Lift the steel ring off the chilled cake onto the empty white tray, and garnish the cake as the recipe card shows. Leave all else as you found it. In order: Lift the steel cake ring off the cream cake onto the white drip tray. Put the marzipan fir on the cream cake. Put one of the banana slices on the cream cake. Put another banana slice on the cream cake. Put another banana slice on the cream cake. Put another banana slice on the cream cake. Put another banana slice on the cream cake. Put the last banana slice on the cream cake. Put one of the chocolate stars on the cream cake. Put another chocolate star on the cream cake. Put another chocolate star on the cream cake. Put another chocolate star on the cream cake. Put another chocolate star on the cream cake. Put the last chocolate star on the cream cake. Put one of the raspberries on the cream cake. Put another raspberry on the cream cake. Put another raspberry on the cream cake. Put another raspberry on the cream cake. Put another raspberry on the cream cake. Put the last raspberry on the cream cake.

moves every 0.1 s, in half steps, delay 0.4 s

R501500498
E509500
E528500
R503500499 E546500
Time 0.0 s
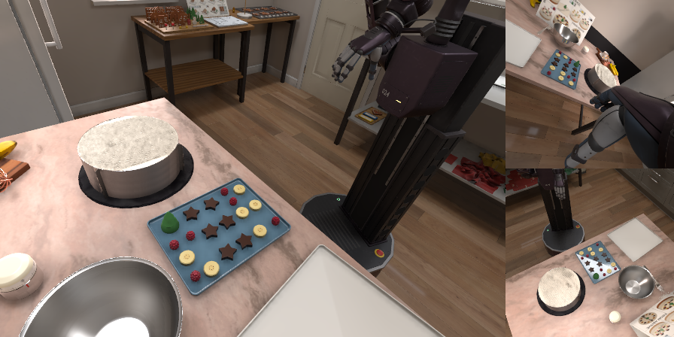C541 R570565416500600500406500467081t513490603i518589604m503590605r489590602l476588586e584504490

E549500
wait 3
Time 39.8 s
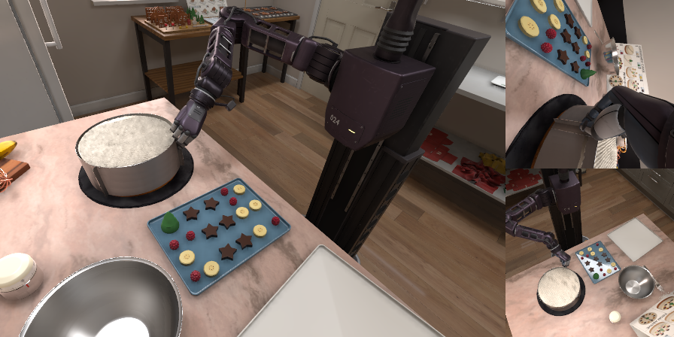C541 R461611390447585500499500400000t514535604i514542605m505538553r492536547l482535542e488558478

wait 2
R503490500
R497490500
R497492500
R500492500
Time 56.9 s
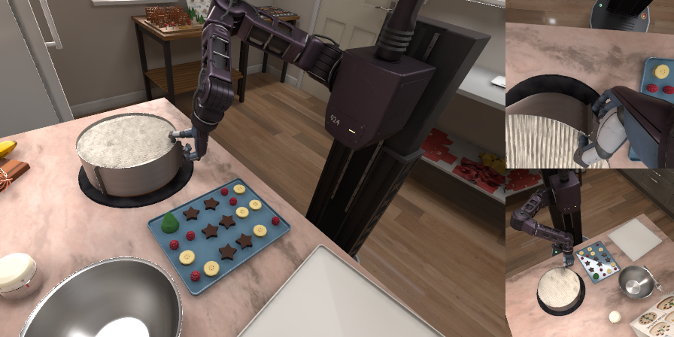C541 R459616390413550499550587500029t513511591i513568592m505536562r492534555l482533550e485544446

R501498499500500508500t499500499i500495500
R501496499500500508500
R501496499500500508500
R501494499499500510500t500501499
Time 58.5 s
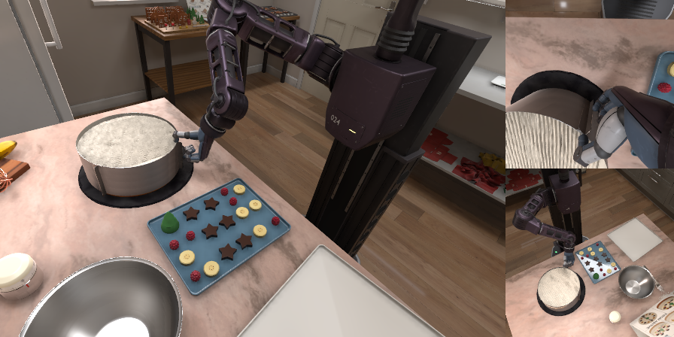C541 R459615390406534499534594500028t513512591i513568591m505537558r492533553l482533547e485543443

R500490500500500475500r500500501l500500501
R499492499500500480500
R500494500500500486500
hold
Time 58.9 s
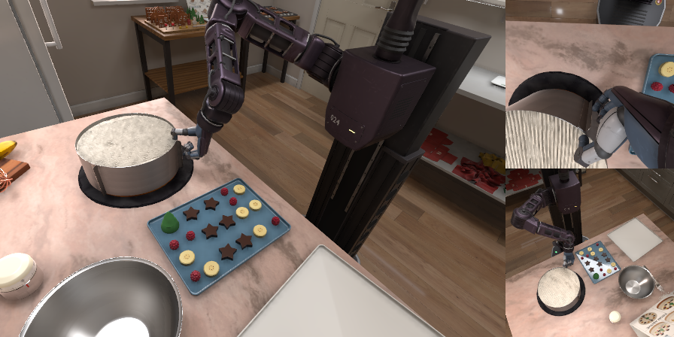C541 R459613390409542499542591500028t513511591i513568591m505536562r492533554l482533549e486542445

R504498499500500497500
hold
hold
hold
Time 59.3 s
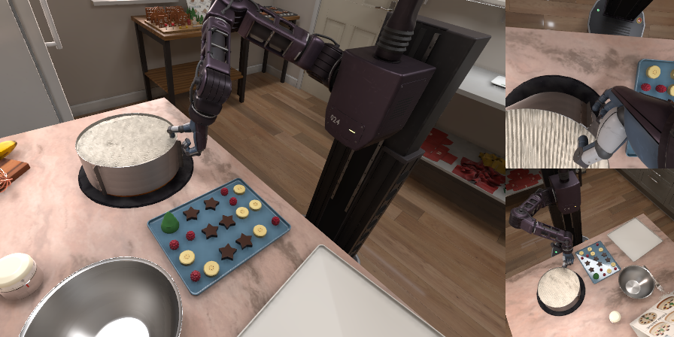C541 R459612390416555499555584500029t513510591i513568591m505537562r492533555l482533550e486542448

R500510500501500501500
R499518501501500504500
R500520500502500507500
R503516500499500510500
R503512500499500513500
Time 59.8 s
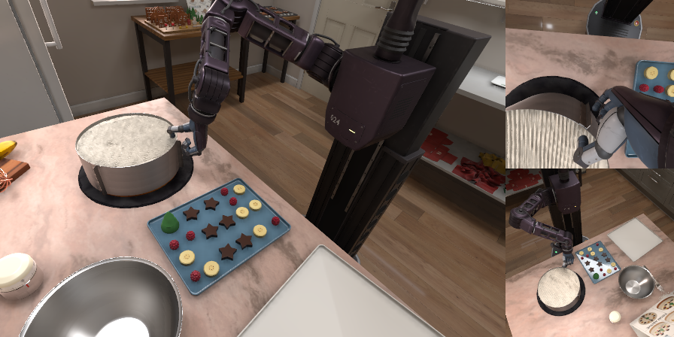C541 R459612390417556499556583500029t513510591i513568591m505537562r492533555l482533550e486542448

R503508500500500514500
R503504500500500514500
R504500499500500514500t500504500i500495500
R503500500500500511500t500505500
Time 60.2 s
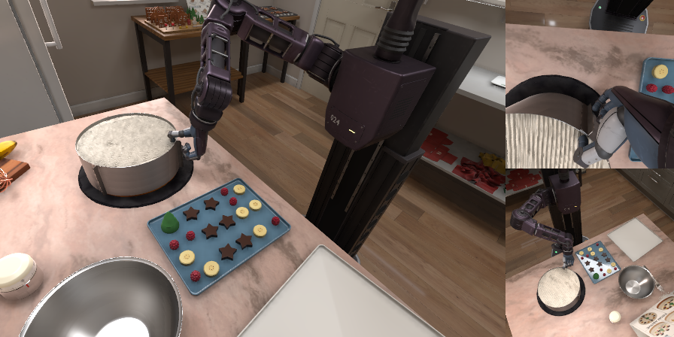C541 R458616390414552499552586500029t513510591i513568591m505537562r492533555l482533550e485544447

R503500500502500510500
R501498499500500508500t500500499i501495500
R501498499500500508500
R501496499500500508500
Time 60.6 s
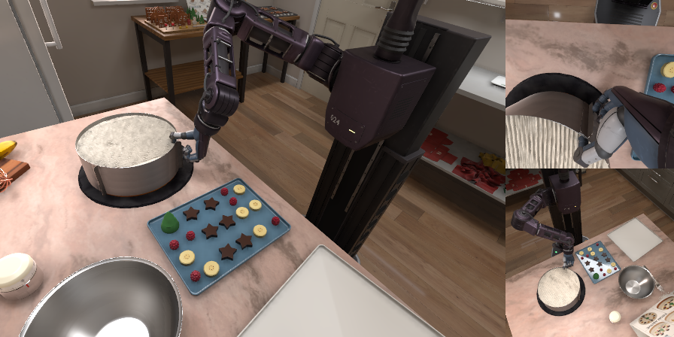C541 R458616390410543500543590500028t513511591i513567591m505537562r492533555l482533550e485544445

R501494499500500511500
R501494499500500511500
R500492500i500500501
R500494500500500508500t499504498i500497501m500500499r500501499l500500499e503492494
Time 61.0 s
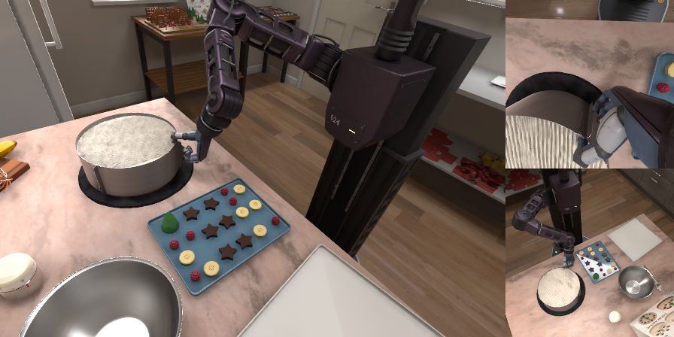C541 R458616390408539500539592500029t514510592i513567591m505537562r492533555l482533550e485544444

Rm500500498r500500498l501500498
Rm500500497r500500498
Rm500500497r500500498l500501498
hold
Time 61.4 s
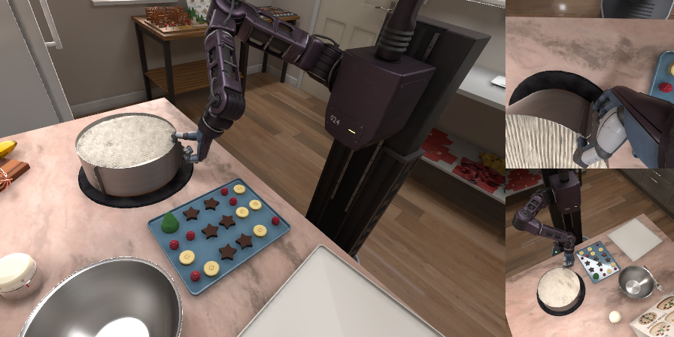C541 R458616390407536500536593500031t514510592i513569590m505537562r492533555l482533550e485544443

R500498500500500497500l500500499
R501490499501500493500t500501500i500498501m500500501r500500501l500500501
R501484499500500486500t500499500i500500501m500500503r500500502
R501484499500500480500t500498500i500502500m500500504
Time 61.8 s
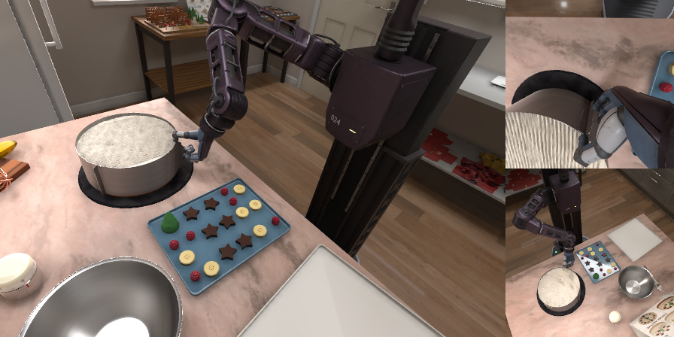C541 R459615390406533500533594500028t513512591i513568591m506537559r492534553l482533547e485543443

R503486500500500477500r500500502l500500501
R501490499501500476500l500500501
R500492500500500477500l500500501
R499494499500500483500l500499501
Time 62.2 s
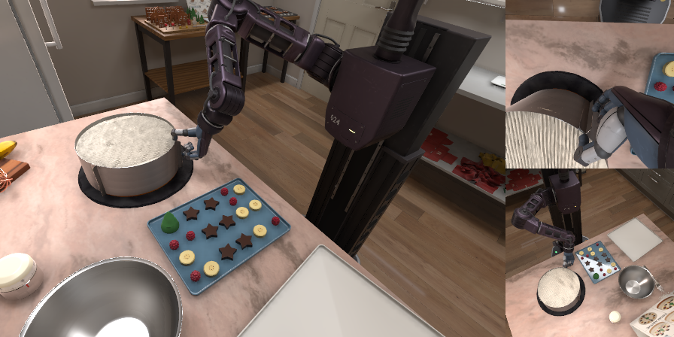C541 R459613390408540500540592500028t513512591i513567592m506536560r492534554l482533548e486542444

R500496500500500492500
hold
hold
R544494498500502500500
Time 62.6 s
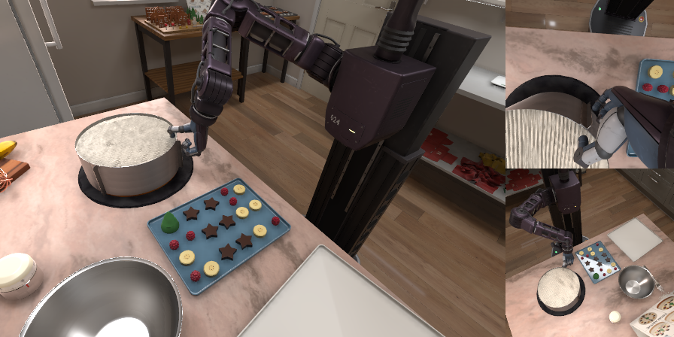C541 R458612390416554499554584500030t513511591i513569591m505537562r492534555l482533549e486541447

R581488497496506501500
R575484497486520509500
R541484498473536513500e508482500
R516486498465544513500e504490510
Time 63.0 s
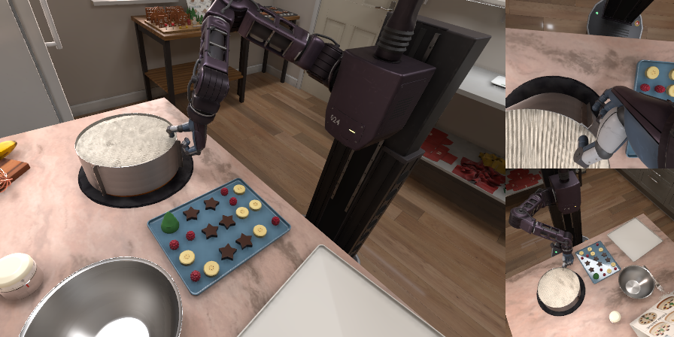C541 R459612390417556500556583500030t513511591i513569591m505537562r492534555l482532550e486542448

R508486497461544512500
R508486497459542508500
R508486497458540506500
R508484497455540503500
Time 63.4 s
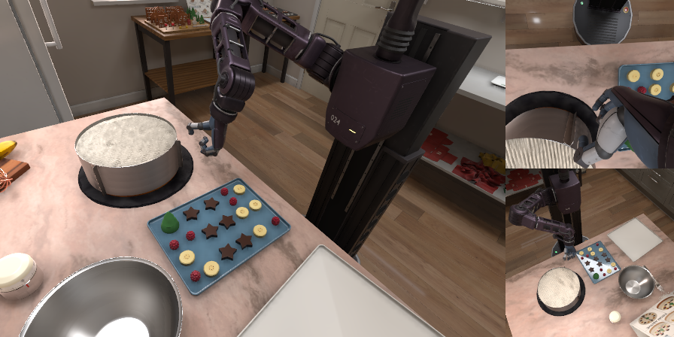C541 R470609390414551507549585481030t513511591i513569591m505537562r492534555l482532550e487538448

R507482498452538501500
R507484498450536496500
R507484501450534494500
R507484501450530488500
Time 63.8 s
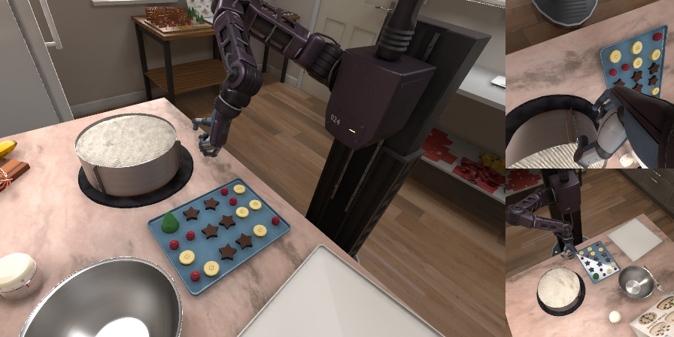C541 R472606390415550517534577446030t513511591i513569591m505537562r492534555l482532550e487539452

R506484500449528484500
R506484500450526480500e509526559
R506484500452526478500
R504484501452524475500
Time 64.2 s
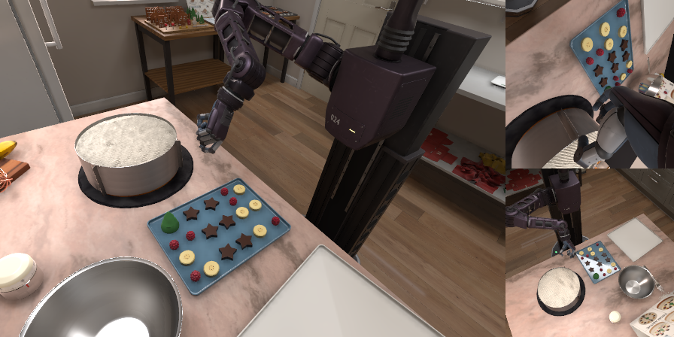C541 R473603390422559519519552417030t513511591i513569591m505537562r492534555l482532550e487542460

R504484501454522475500
R503490503470514482500
hold
hold
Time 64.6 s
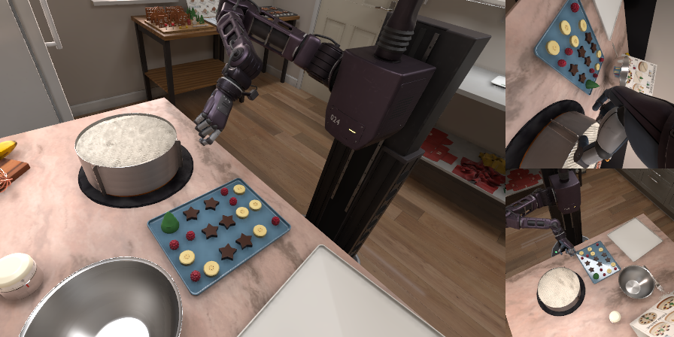C541 R474600390434575509507518402030t513511591i513569591m505537562r492534555l482532550e488548472

hold
hold
Rt500499501i500500502
Rt501496506i499505508
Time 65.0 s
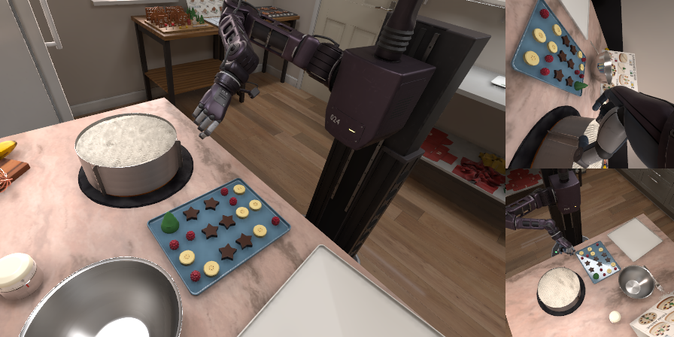C541 R475599391443582500500500400030t513511591i513569591m505537562r492534555l482532550e490553479

Rt502490511i499512512
Rt499484511i500516510
Rt500484506
Rt499490502i501506500
hold
Rt499499500
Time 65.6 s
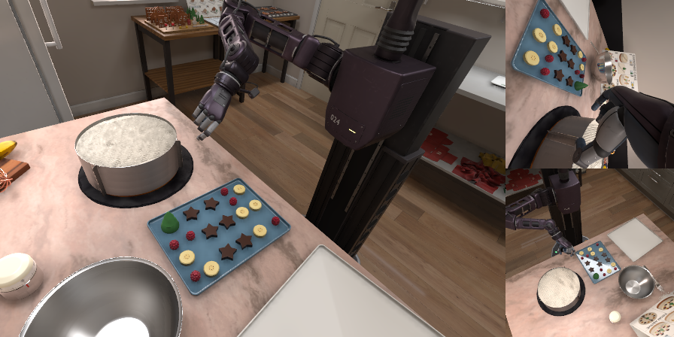C541 R474599391443582501500501400038t514506597i512576600m505537562r492534555l482532550e490553479

hold
Rt500503501i500497501
R496508499499500499500t500512501i500488501
R490518499499500496500i500488500
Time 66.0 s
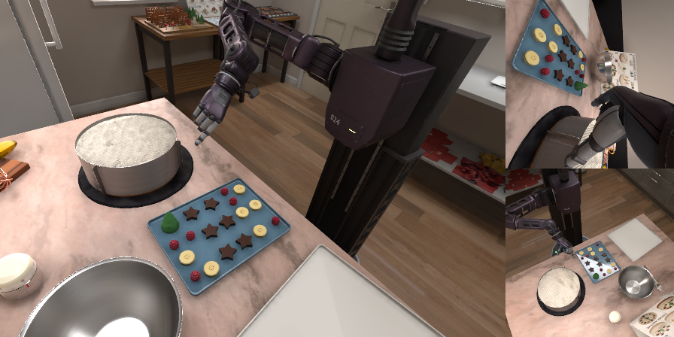C541 R474599391443582501500501400059t513490603i513586605m505537562r492534555l482532550e490553479

R484526499500500494500t500512500i500491499
R484526499500500494500t500510499i500491499
R484526499500500494500t500512500i500488500
R486526497500500494500t500512500i500488500
R483526497499500496500t500511500i500488500
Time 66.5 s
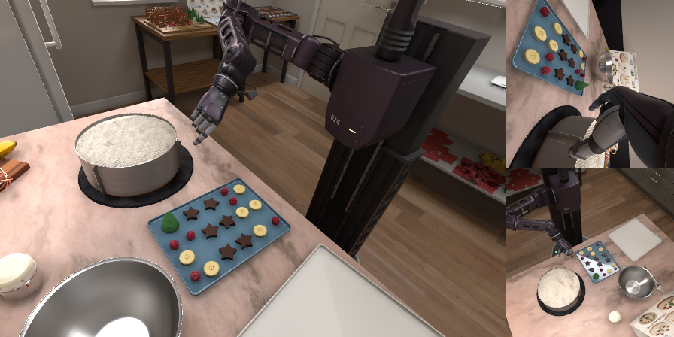C541 R473601390445583500500500400042t513501605i513574606m505537562r492534555l482532550e490554479

R483526497500500497500t500509500i500495500
R480522500t500507500i500495500
R479520499t500506499i501492498m500500499
R477518498499500504500t500501500i500498500m499500500
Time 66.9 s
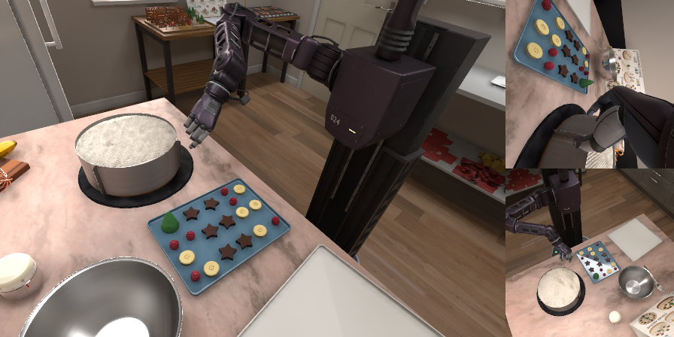C541 R470607390448585500500500400021t513515605i513561605m506537562r492534555l482532550e489556479

R479516499t501508498i501492498
R482510499t500500501i499503501m500500501
R483502500500500503500t501508498i501493498m500500499r500500499
R490500499t499499501i499502501m501500500r499500500e500492497
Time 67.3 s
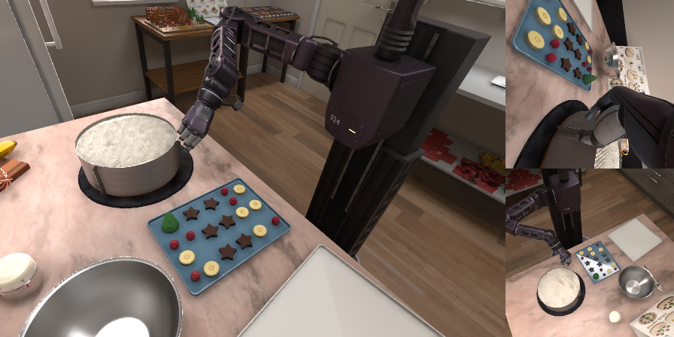C541 R465611390449586500500500400008t513524604i513552604m506537562r492534555l482532550e489558479

Rt499503501i500498501e500494497
R501498499t499501501m500500501r500500501
Rt499504500i500497500
Rt499506500i501495500
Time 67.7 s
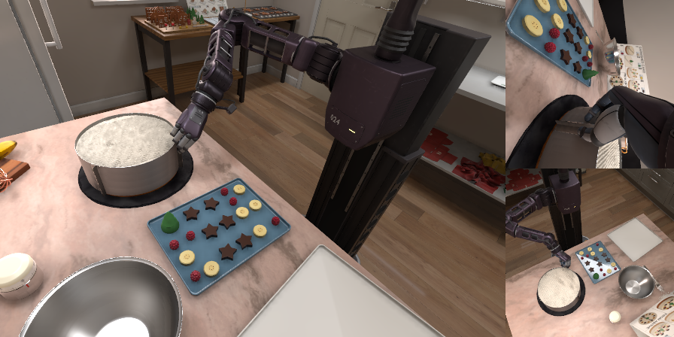C541 R461613390447585500500499400002t514529604i514549604m505537562r492534555l482532550e488560478

hold
Rt499506500i501495500
Rt500512496i502489496m500500499r500500499
Rt501522489i504479489m500500497r500500497l501501498
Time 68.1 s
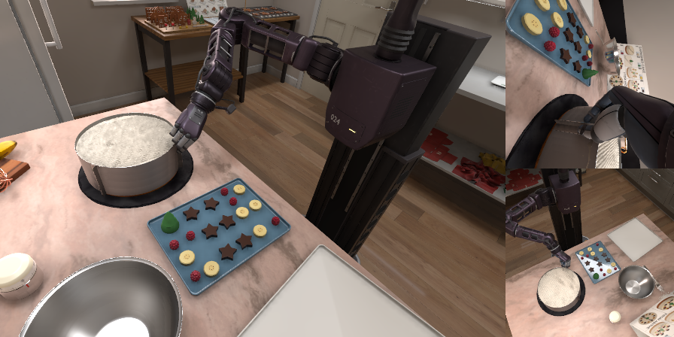C541 R461613390447585500500499400000t514530605i513548605m505536563r492534556l482532550e488559478

Rt502528485i505474485
Rt500520491i503482491m500500497r500500497l501501498
Rt500518492i503484492m500500497l501500498
Rr500500498l500500498
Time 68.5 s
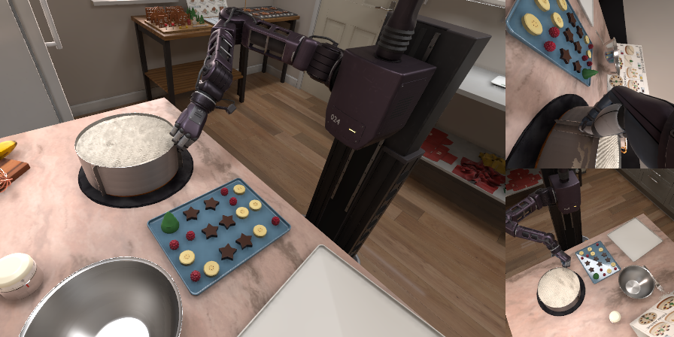C541 R461613390447585500500499400000t515534605i515544606m505537562r492534555l482532550e488559478

Rm500500497r500500498l500500498
hold
R501498499m500500497r500500498l500500498
R501494499
R501490499
R501490499t501519491i503482491m500501498r500501499l500501499
R504492499t501523489i504479489
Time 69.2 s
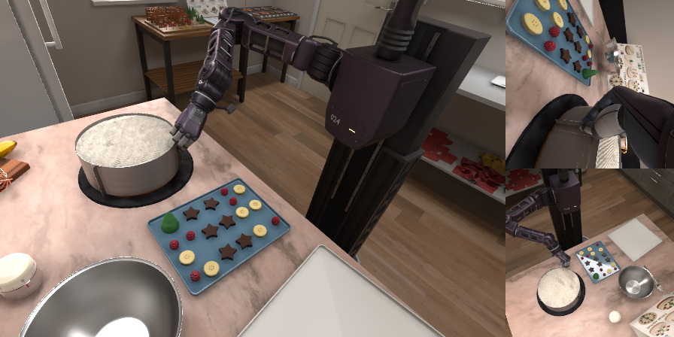C541 R461613390447585500500499400000t514535605i514543605m505537556r492534550l482533545e488559478

R507492498500500500500t502527486i505475485r500501499
R510490498t502530483i506472482l500501499
Rt503533480i507470479r499501499
R506490497t504535477i508467476
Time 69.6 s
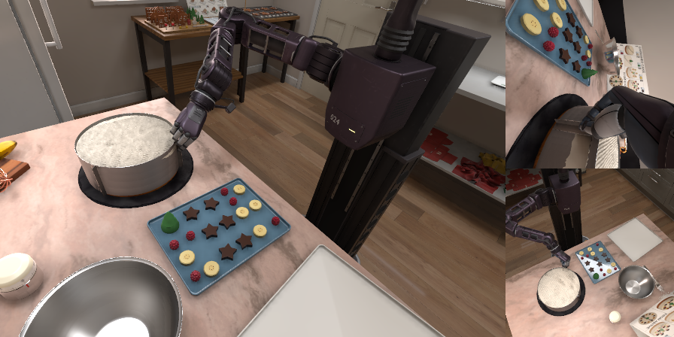C541 R461613390447585500500500400000t515535605i514544605m505537554r492534549l482534544e488559478

R499490499
R493490499r500501499
hold
R499490499
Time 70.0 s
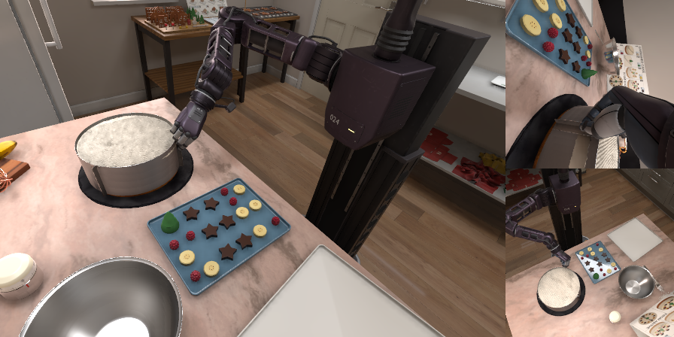C541 R461612390447585500500500400000t514535604i514543605m505538553r492535548l482535543e488558478

R507492498
R513492498
hold
R508490500
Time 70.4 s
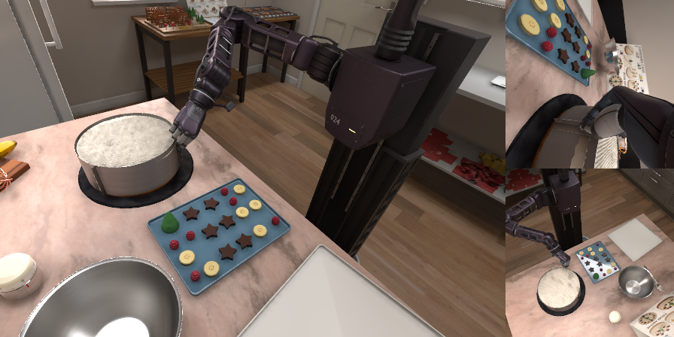C541 R460612390447585500500500400000t515535604i514543605m505538553r491536547l482535543e488558478

R500490500
R497490500
R497490500
R501490499
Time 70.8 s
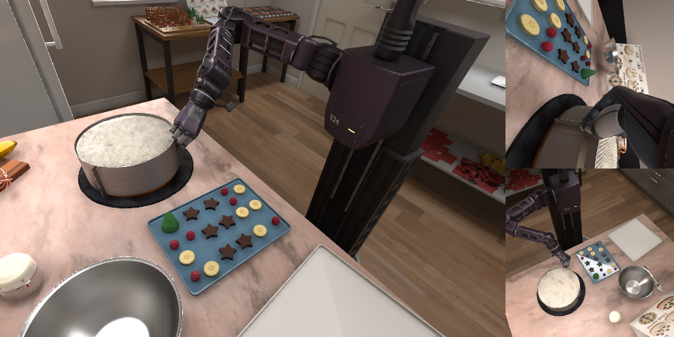C541 R461612390447585500500500400000t514535604i514543605m505538553r491536547l482535542e488558478

R508492500
R514492500
hold
R510490498
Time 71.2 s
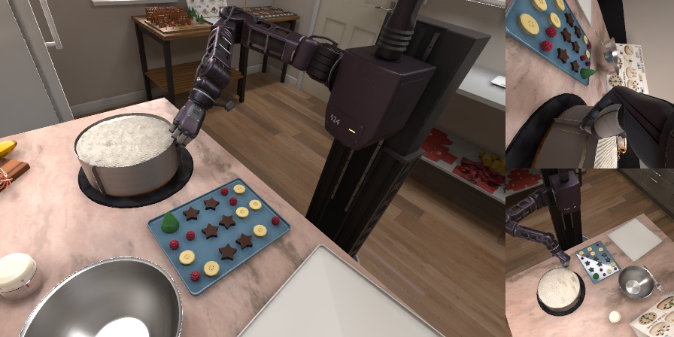C541 R460611390447585500500500400000t515535604i514543605m505538553r491536547l482535542e488558478

R501490499
R496490499
hold
R503492500
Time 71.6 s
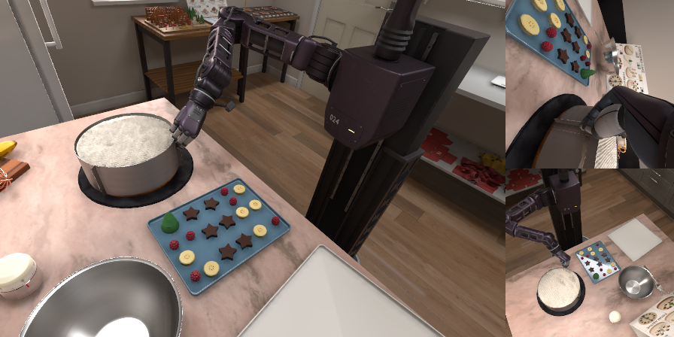C541 R461611390447585500500500400000t514535604i514543605m505538553r491536547l482535542e489558478

R510492498
R514492500
hold
hold
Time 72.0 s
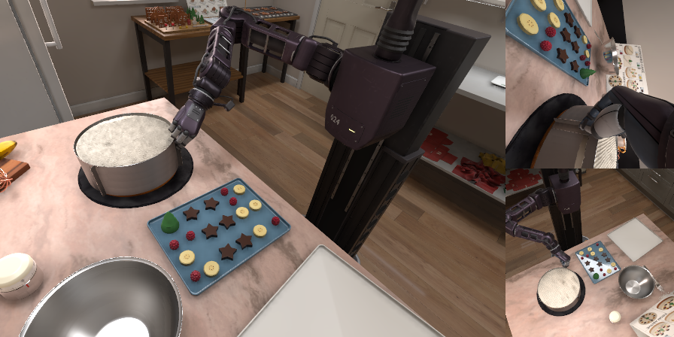C541 R460611390447585500500500400000t515535604i514543605m505538553r491536547l482535542e488558478

R503490500
R497490500
hold
R503492500
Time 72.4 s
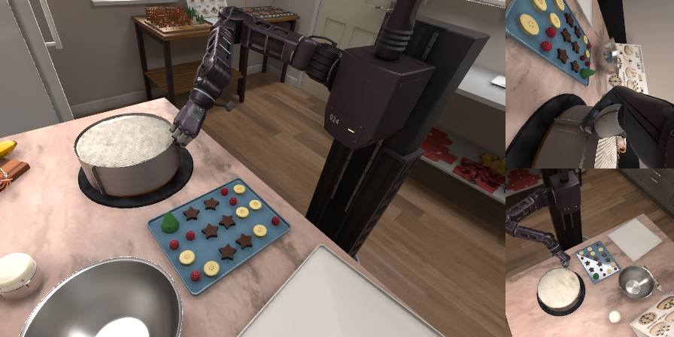C541 R460611390447585500500500400000t515535604i514543605m505538553r491536547l482535542e489558478

R510492498
R516492498
hold
R510492498
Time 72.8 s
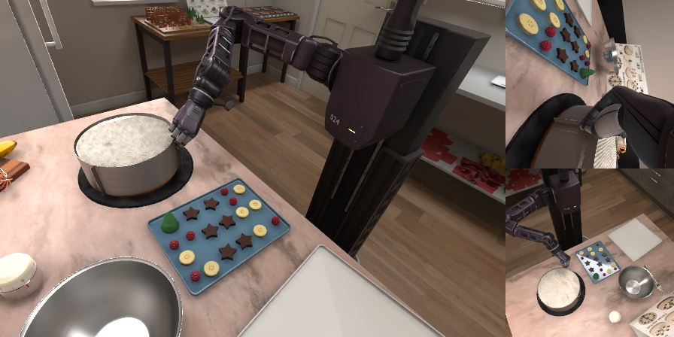C541 R460611390447585500500500400000t515535604i514543605m505538553r491536547l482535542e489558478

R503492500
R499492499
R499492499
R503492500
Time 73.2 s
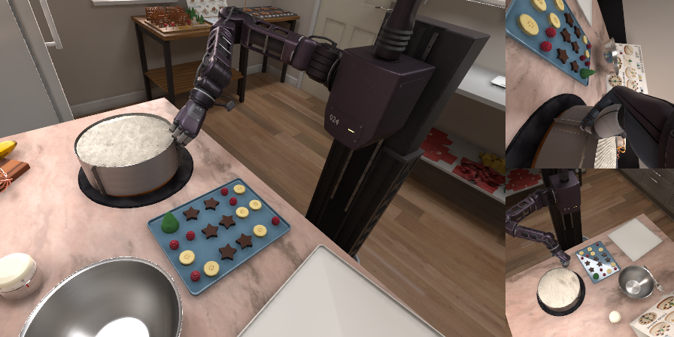C541 R460611390447585500500500400000t514535604i514543605m505538553r491536547l482535542e489558478

R510492501t502534478i508467475
R514492500
R514492500
R510492498
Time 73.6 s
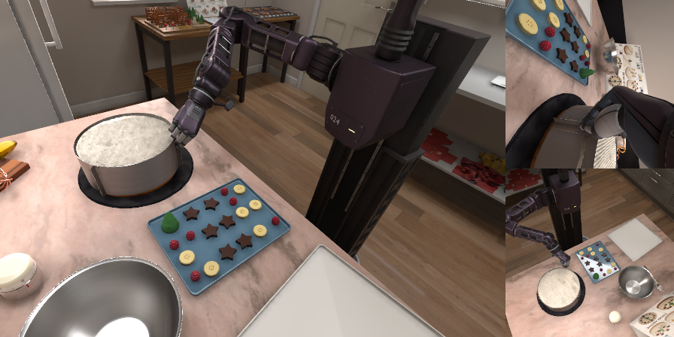C541 R460611390447585500500499400000t515535604i514543605m505538553r491536547l482535542e488558478

R503492500
R499492499
R499490499
R503492500
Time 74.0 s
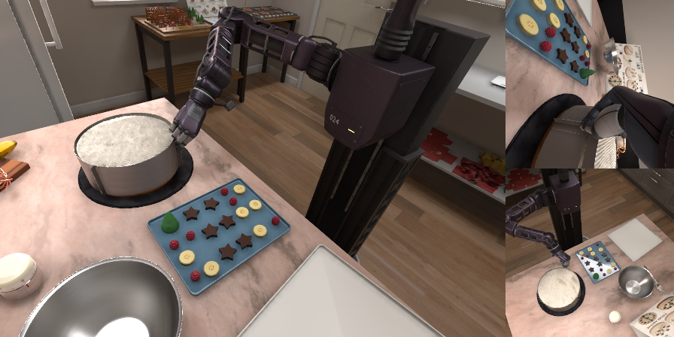C541 R460611390447585500500500400000t514535604i514543605m505538553r491536547l482535542e489558478

R511492500
R514492500
R514492500
R511492500
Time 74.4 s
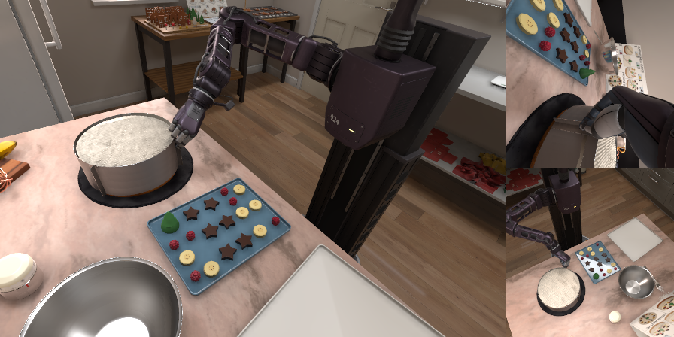C541 R460611390447585500500500400000t515535604i514543605m505538553r491536547l482535542e488558478

R503492500
R499490499
hold
R503492500
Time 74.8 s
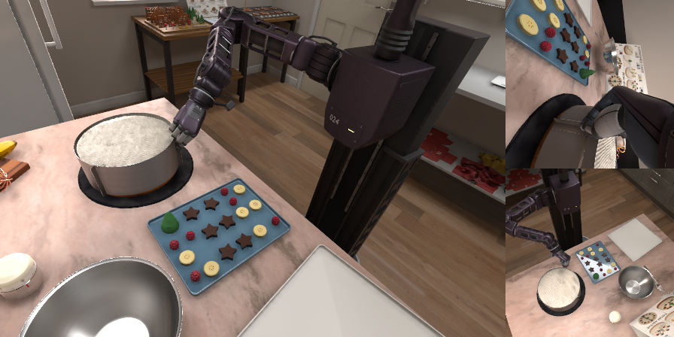C541 R460611390447585500500500400000t514535604i514543605m505538553r491536547l482535542e489558479

R511492500
R516492498
hold
R510492498
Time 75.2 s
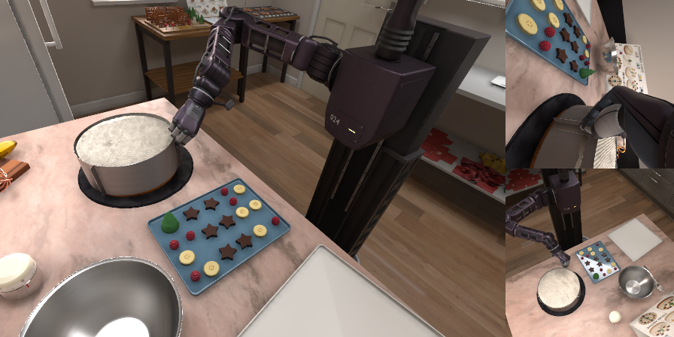C541 R460611390447585500500500400000t515535604i514543605m505538553r491536547l482535542e489558478

R503492500
R499490499
hold
R501492499
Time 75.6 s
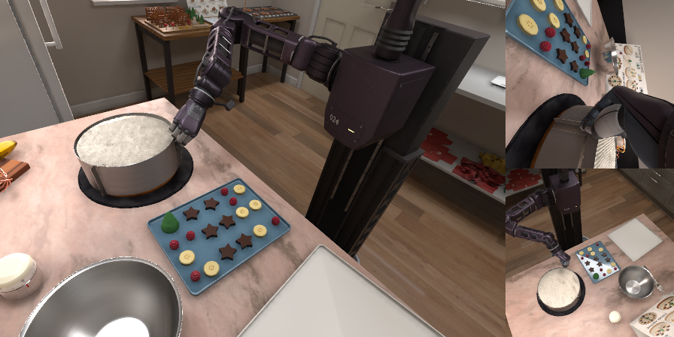C541 R460611390447585500500500400000t514535604i514543605m505538553r491536547l482535542e489558478

R506492500
R508492500
R508492500
R508492500
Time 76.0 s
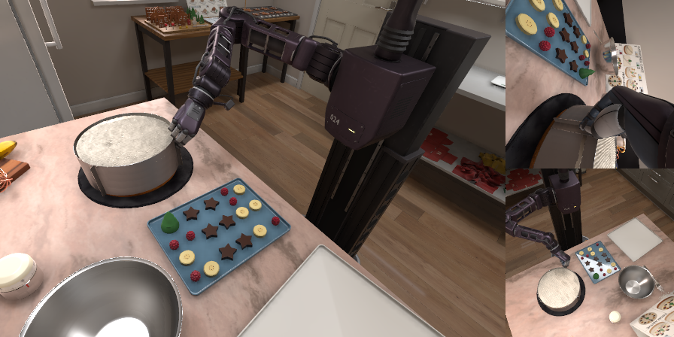C541 R460610390447585500500500400000t515535604i514543605m505538553r491536547l482535542e488558478

hold
hold
R508492500
R511492500
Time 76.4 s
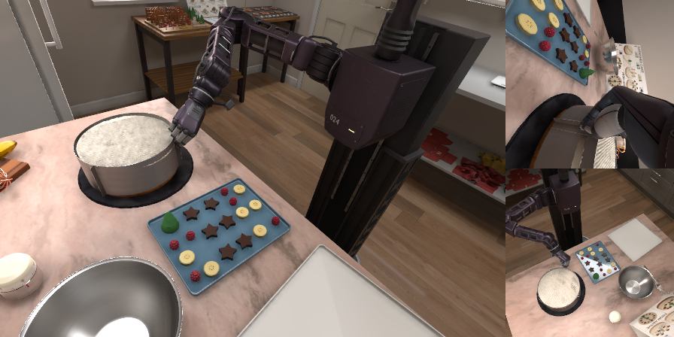C541 R460611390447585500500500400000t515535604i514543605m505538553r491536547l482535542e489558478

R514490500
hold
R508492500t502534478i508466474
R501492499
R496490499
hold
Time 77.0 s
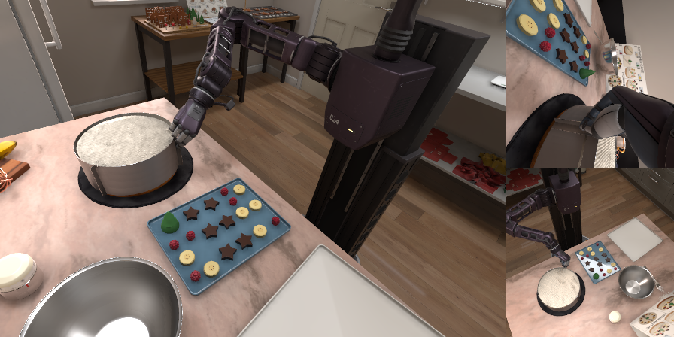C541 R460611390447585500500500400000t514535604i514543605m505538553r491536547l482535542e489559479

R501492499
R511492500
R516492501
R514492500
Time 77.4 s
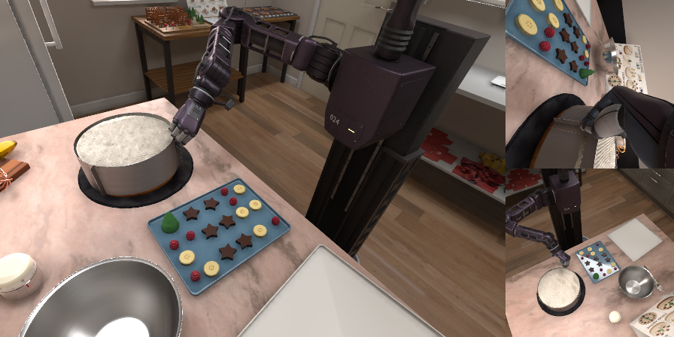C541 R460610390447585500500500400000t515535604i514543605m505538553r491536547l482535542e489558478

R510492498
R503490500
R497490500
R497490500
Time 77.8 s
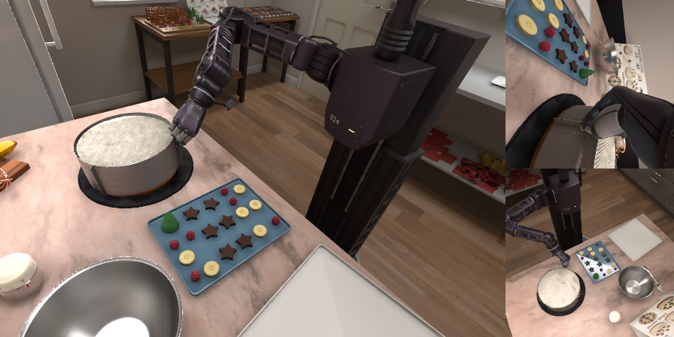C541 R460610390447585500500499400000t514536604i514543605m505538553r491536547l482535542e489559479

R501492499
R511492500
R517492500
hold
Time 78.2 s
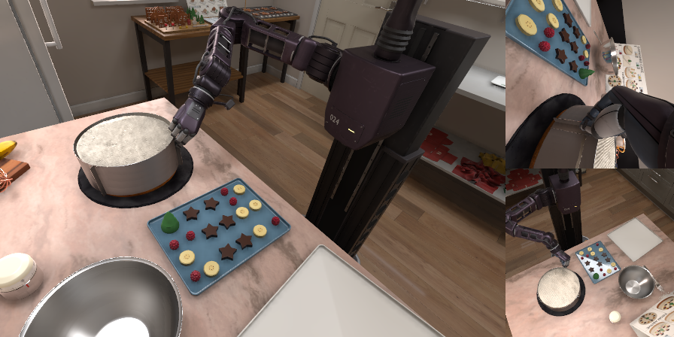C541 R460610390447585500500499400000t514535604i514543605m505538553r491536547l482535542e489558479

R510492498
R501492499
R497490500
R497490500
